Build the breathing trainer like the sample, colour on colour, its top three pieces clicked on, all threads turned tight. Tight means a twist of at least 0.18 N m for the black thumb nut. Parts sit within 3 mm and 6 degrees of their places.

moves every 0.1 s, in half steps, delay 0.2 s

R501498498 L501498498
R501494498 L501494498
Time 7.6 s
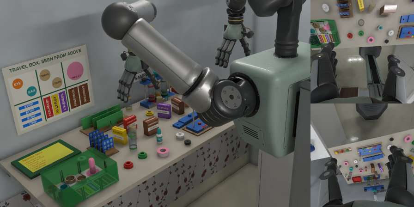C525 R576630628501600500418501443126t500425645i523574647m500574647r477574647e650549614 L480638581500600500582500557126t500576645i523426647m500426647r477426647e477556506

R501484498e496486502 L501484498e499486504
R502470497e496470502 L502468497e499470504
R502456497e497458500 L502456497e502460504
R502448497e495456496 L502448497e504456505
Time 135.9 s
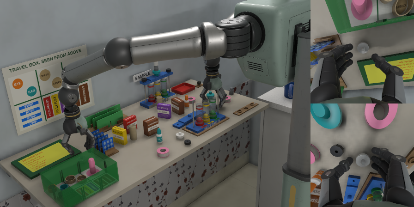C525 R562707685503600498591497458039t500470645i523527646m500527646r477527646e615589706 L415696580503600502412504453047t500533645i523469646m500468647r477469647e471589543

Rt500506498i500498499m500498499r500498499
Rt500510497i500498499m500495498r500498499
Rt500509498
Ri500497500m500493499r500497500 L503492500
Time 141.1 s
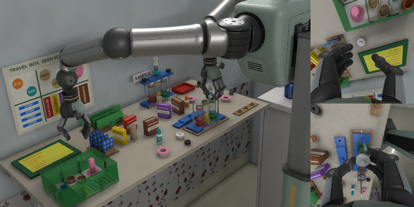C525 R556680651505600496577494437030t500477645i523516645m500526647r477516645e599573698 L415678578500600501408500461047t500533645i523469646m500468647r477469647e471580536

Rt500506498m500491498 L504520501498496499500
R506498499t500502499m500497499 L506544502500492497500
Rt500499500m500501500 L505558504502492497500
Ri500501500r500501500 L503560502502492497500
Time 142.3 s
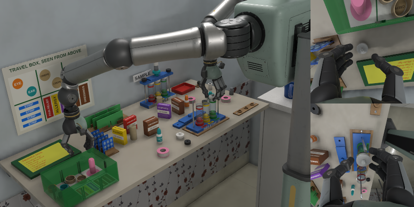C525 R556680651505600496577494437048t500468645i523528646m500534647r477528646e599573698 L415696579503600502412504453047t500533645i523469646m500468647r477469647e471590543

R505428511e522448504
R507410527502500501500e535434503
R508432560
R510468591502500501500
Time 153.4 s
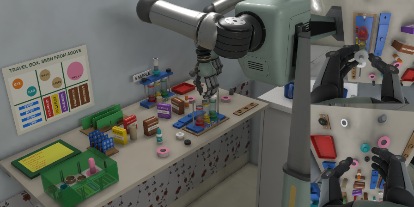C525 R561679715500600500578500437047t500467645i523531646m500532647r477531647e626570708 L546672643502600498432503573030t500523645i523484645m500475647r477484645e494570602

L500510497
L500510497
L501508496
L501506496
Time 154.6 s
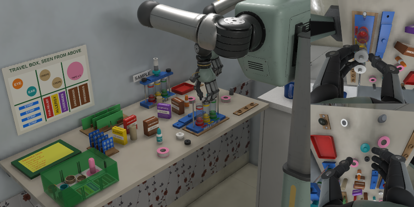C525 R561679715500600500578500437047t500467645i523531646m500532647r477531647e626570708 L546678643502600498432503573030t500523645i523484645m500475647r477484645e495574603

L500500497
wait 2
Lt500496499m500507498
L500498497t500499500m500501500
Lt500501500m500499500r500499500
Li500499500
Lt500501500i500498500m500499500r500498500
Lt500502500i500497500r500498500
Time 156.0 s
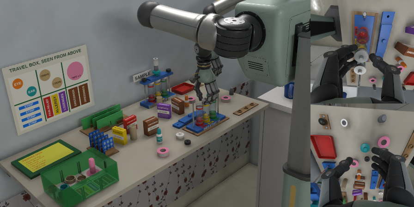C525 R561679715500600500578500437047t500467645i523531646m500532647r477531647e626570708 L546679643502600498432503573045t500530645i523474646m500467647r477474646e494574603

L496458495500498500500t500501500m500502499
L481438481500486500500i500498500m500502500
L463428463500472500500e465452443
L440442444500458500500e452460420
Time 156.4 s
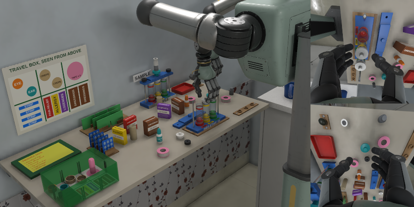C525 R561679716500600500578500437047t500467645i523531646m500532647r477531647e626570708 L546672643502600498431503572048t500533645i523470646m500467646r477469646e492569599

L424462428500446500500e449462404
L416476422498440499500i500500501e450470392
L419488424498440499500e454492390
L434526437500450500500e462524416
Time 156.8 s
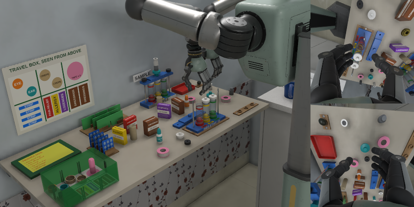C525 R561678715500600500578500437047t500467645i523531646m500532647r477531647e626570708 L531661630503600499410503544047t500533645i523469646m500469646r477469646e481560579

L451568452500462500500e473548448
L470594470499476502500e480572480
L481604481499486502500
L488598489500490500500
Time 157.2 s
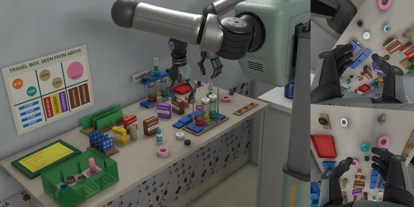C525 R561678715500600500578500437047t500467645i523531646m500532647r477531647e626570708 L518670618504600500401504510047t500533645i523469647m500469646r477469646e474570565

L494588491
L499568492502496501500
L499548494
L500524497
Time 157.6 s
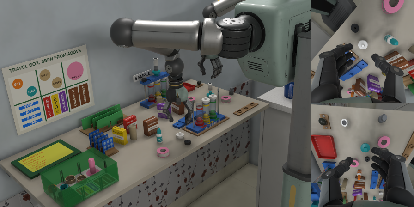C525 R561679715500600500578500437047t500467645i523531646m500532647r477531647e626570708 L515691616504600500400504504047t500533645i523469647m500469646r477469646e474583566

hold
hold
hold
hold
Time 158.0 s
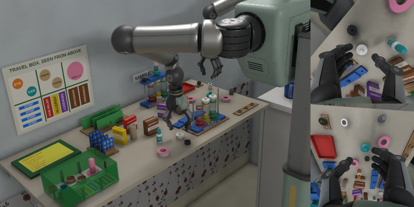C525 R561678715500600500578500437047t500467645i523531646m500532647r477531647e626570708 L515696616503600500400503504047t500533645i523469647m500469646r477469646e474586566

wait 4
L504498501
hold
hold
hold
L501506498
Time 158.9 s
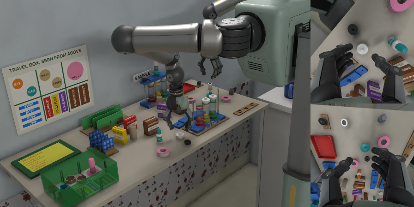C525 R561679715500600500578500437047t500467645i523531646m500532647r477531647e626570708 L515696616503600500400503503047t500533645i523469647m500469646r477469646e474586566

L503512500
L503520500
L501528498
L501530498
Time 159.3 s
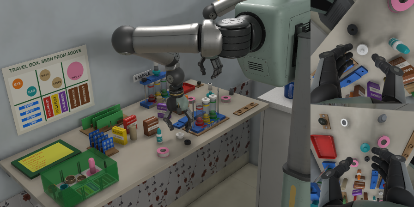C525 R561678715500600500578500437047t500467645i523531646m500532647r477531647e626570708 L515698616503600500400503504047t500533645i523469647m500469646r477469646e474587567

L501528498e503512510
L501522498
L501514498
L501506498
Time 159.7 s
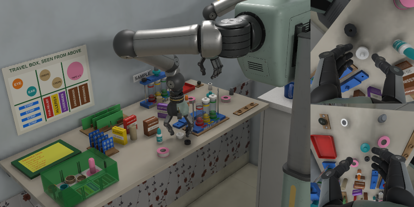C525 R561678715500600500578500437047t500467645i523531646m500532647r477531647e626570708 L515705616503600500400503504047t500533645i523469647m500469646r477469646e475591569

hold
hold
Lt500497500i500504500m500503500r500503500
Lt500493500i500508500m500507500r500507500
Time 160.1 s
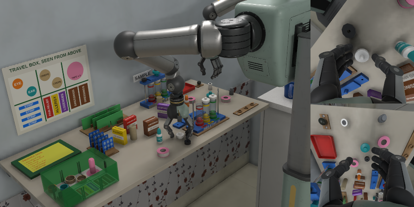C525 R561678715500600500578500437047t500467645i523531646m500532647r477531647e626570708 L515706616503600500400503504047t500533645i523469647m500469646r477469646e475591569

Lt500490500i500510500m500510500r500510500
Lt500495500i500506500m500505500r500505500
Lt500495500i500505500m500505500r500505500
Lt500498500i500501500m500501500r500501500
Lt500494498i500503499m500503499r500502499
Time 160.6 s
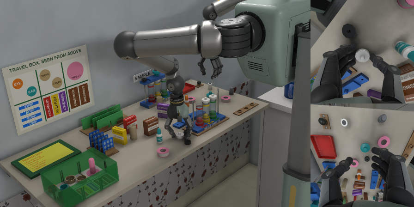C525 R561678715500600500578500437047t500467645i523531646m500532647r477531647e626570708 L515706616503600500400503504033t500526645i523478647m500476647r477477646e475591569

Lt500490497i500504498m500505498r500503499
Lm500506498r500503499
Lt500491497i500504499m500509498r500504499
L501486498t500492498m500511498
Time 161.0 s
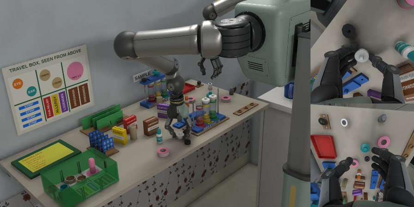C525 R561678715500600500578500437047t500467645i523531646m500532647r477531647e626570708 L515706616503600500400503504031t500523644i523482645m500474647r477481646e475591569

L503464500500502500500
L506432502500504500500i500502500m500512497
L509402504500508500500r500501500
L512384507500514500500e503426500
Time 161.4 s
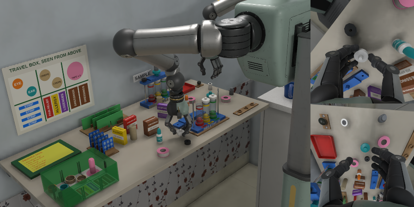C525 R561679715500600500578500437047t500467645i523531646m500532647r477531647e626570708 L516698616503600500400503505030t500522644i523484645m500474647r477483645e474587568

L514382508497518500500e506420505
L524386518497530500500e513426517
L538396533500548500500e522430534
L551424542500564500500e528444553
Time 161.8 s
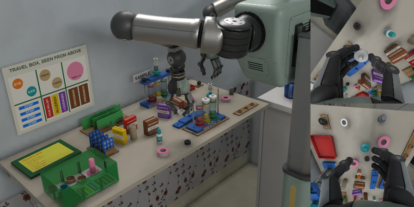C525 R561678715500600500578500437047t500467645i523531646m500532647r477531647e626570708 L520670620503600499403503525030t500522644i523485645m500474647r477484645e475570568

L561458549500576500500t500492498i500502500m500513497r500501500e537464574
L564488551500580500500
L556516546500572500500
L546532536500558500500
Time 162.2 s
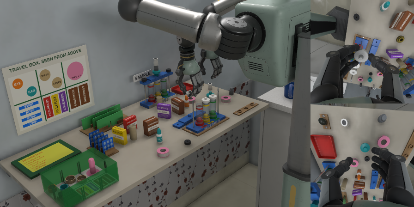C525 R561678715500600500578500437047t500467645i523531646m500532647r477531647e626570708 L531662629502600498427503568030t500523644i523485646m500475647r477484645e483561582

L529538521500538500500
L516530509501520498500
L506514499
hold
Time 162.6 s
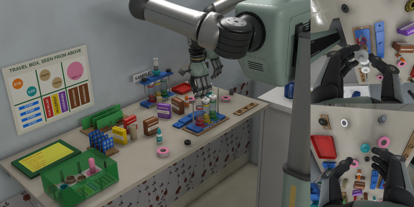C525 R561679716500600500578500437047t500467645i523531646m500532647r477531647e626570708 L539669636502600497452504588030t500523645i523485646m500475647r477484645e489565593

L498498496502500501500
L500498497
L501498498500500500500
hold
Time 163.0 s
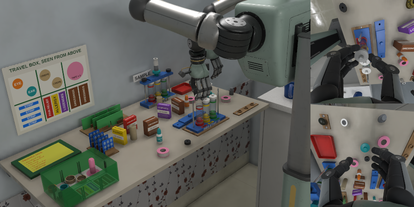C525 R561678715500600500578500437047t500467645i523531646m500532647r477531647e626570708 L538670635501600497453503588030t500523645i523485646m500475647r477484645e489565593

hold
hold
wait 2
L501500498498500499500
L502504501497500498500
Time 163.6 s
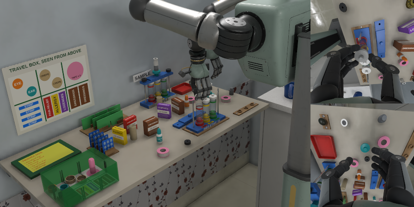C525 R561679715500600500578500437047t500467645i523531646m500532647r477531647e626570708 L539670635502600497453503588030t500523645i523485646m500475647r477484645e489565593

L502508501496500499500
L501510498
L500510497498500499500
L501510496
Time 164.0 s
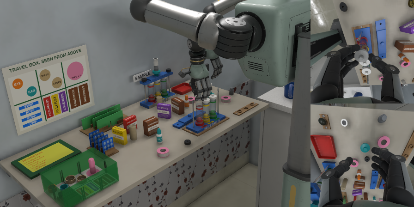C525 R561679715500600500578500437047t500467645i523531646m500532647r477531647e626570708 L539672636502600494453506588030t500523645i523485646m500475647r477484645e489567595

L501510496
L501512498
L501510498
L500510497
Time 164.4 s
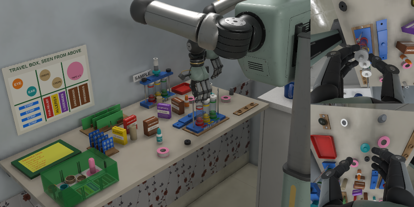C525 R561678715500600500578500437047t500467645i523531646m500532647r477531647e626570708 L539674636503600494453507588030t500523645i523485646m500475647r477484645e489569595

L500508497
L502504497
L502504497
L500504497
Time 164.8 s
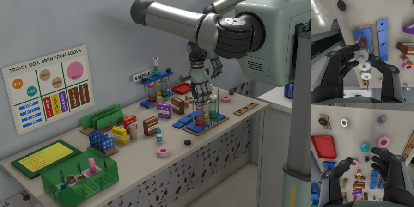C525 R561679715500600500578500437047t500467645i523531646m500532647r477531647e626570708 L539676636503600494453507588030t500523645i523485646m500475647r477484645e489570596

L500506497
L501508498
L502508497
L501506496
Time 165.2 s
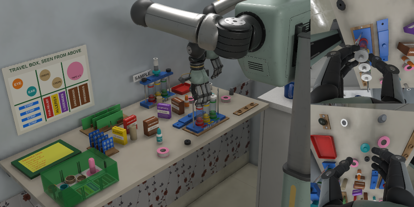C525 R561679715500600500578500437047t500467645i523531646m500532647r477531647e626570708 L539678636503600494453507588030t500523645i523485646m500475647r477484645e489571596

hold
L500500497
hold
hold
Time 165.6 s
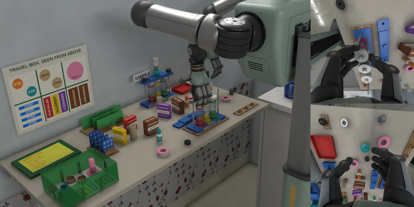C525 R561679715500600500578500437047t500467645i523531646m500532647r477531647e626570708 L539679636503600494453507588030t500523645i523486645m500475647r477484645e489572596

Li500501499m500513496
hold
L500500497
L499500494
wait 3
Lt500493498m500510497
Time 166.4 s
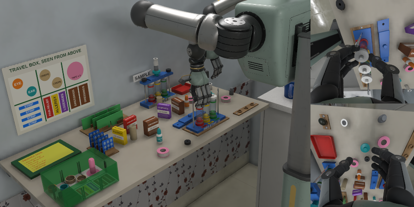C525 R561679715500600500578500437047t500467645i523531646m500532647r477531647e626570708 L539679636503600494453507588031t500523645i523485645m500474647r477484645e489572596

L501498498t500498499m500503499
Lt500501500i500499500m500499500
Lr500499500
L500498497t500501500i500499500r500498500
Lt500501500i500498500m500499500
Lt500503500i500496500m500497500r500496500
Lt500508500i500490501m500493500r500490501
Lt500510500i500486501m500492499r500487501
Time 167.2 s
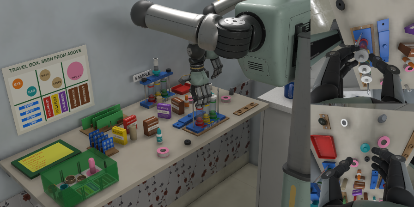C525 R561679715500600500578500437047t500467645i523531646m500532647r477531647e626570708 L539679636503600494453507588035t500525645i523483645m500472647r477482645e489572596

L500492497t500507500i500488501m500495499r500488501e503488500
L498474499i500492501m500499500e502478497
L496454505502496501500m500501500
L481444523502486501500i500498500m500502500
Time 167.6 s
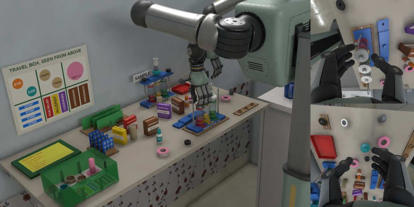C525 R561679715500600500578500437047t500467645i523531646m500532647r477531647e626570708 L538677636503600494453507588049t500533645i523471646m500466646r477470646e489569596

L464452543502476501500
L452492556502470501500i500499500
L453542557502470501500
L461578546503476502500
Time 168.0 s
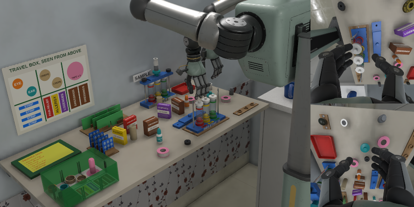C525 R561678715500600500578500437047t500467645i523531646m500532647r477531647e626570708 L533667643503600496442505581049t500534645i523468646m500467646r477468646e489565594

L473592530503482502500e508558523
L488588513
L499574502502496501500
L501552498
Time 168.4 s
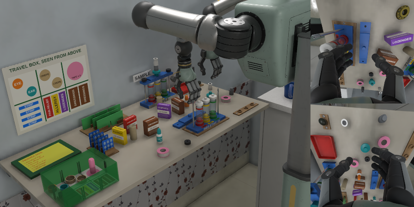C525 R561679716500600500578500437047t500467645i523531646m500532647r477531647e626570708 L525687653503600497429504570048t500534645i523468647m500467646r477468646e491578600

L501538496
L501518496
hold
hold
